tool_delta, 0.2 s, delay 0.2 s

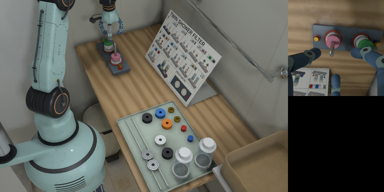R -157 898 1208, 0 100 1, -1 -1 100, 60, tips 0 -38 146, 33 19 146, -33 19 147. Base. Camera 1950, 1 75 66, 100 -1 0

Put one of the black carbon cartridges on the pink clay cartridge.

R460410521501500486501t500500500i500500500m500500500 B500500500
